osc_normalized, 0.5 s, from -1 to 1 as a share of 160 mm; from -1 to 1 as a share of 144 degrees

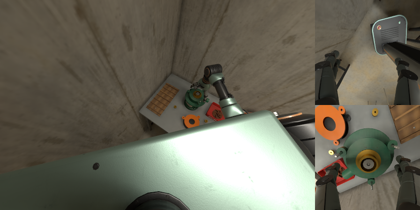R 458 -418 184, 0 -1 -100, 97 25 0, 126, tips 0 -75 145, 12 74 146, -12 74 146. L 70 275 53, 0 0 -100, -27 -96 0, 126, tips 0 75 146, 12 -74 147, -12 -74 147. Base. Camera 111 -15 867, 42 -10 -90, -23 -97 0

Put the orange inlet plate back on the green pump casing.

[-0.236, 0.213, 0.206, 0.000, 0.000, 0.000, -1.00, 0.000, 0.000, 0.000, 0.000, 0.000, 0.000, 0.000, 0.000, 0.000, 0.000, 0.000, 0.000, 0.000, 0.000, 0.000, -1.00, 0.000, 0.000, 0.000, 0.000, 0.000, 0.000, 0.000, 0.000, 0.000, 0.000, 0.000, 0.000]
